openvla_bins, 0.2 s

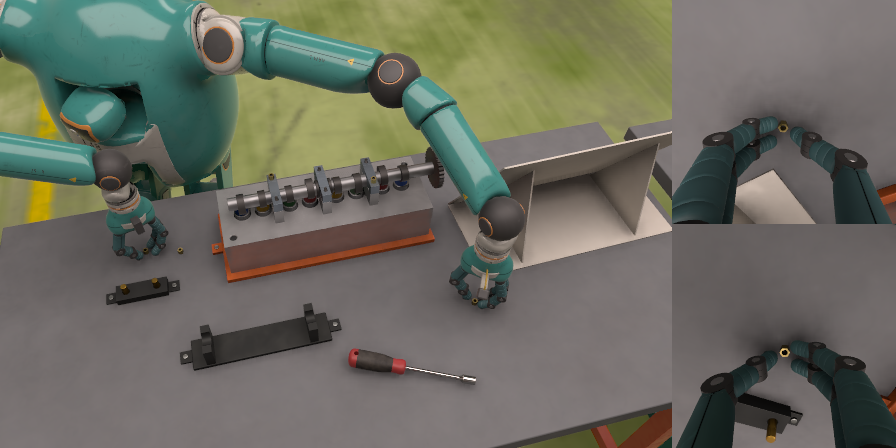R -390 53 1208, 1 63 78, 80 -47 38, 14, tips 0 -16 146, 12 15 146, -12 15 147. L 267 137 1132, 1 62 78, -95 -24 20, 13, tips 0 15 145, 12 -15 146, -12 -15 146. Base. Camera 991, -1 -62 -78

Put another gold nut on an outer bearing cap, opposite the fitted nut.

128 128 128 128 128 128 8 128 130 128 128 126 128 128 126 128 128 128 128 128 128 128 9 128 127 128 128 130 128 128 130 128 128 128 128
